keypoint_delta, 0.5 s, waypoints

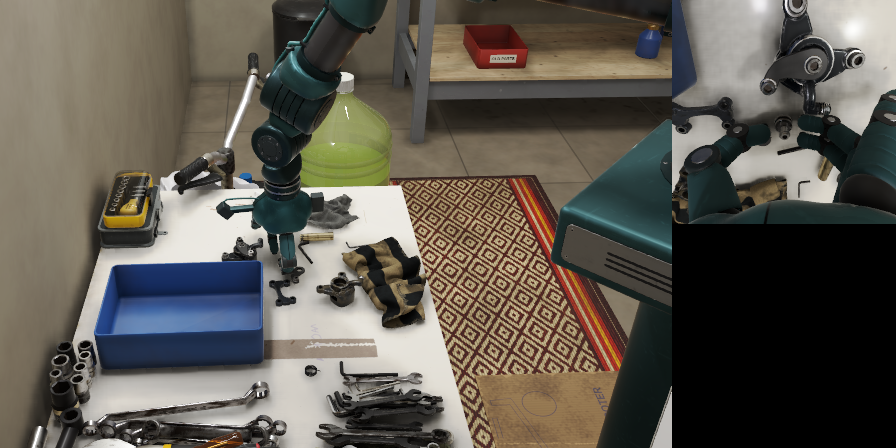R -78 812 1109, -2 100 7, -23 -7 97, 26, tips 0 -23 129, 35 98 133, 12 21 131, -12 21 131, -35 98 133. Camera 824, 1 55 83, 100 -2 0

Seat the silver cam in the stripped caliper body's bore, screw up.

R499502501498499511504501487t500505500i500505495m500493500r500493500l500505495
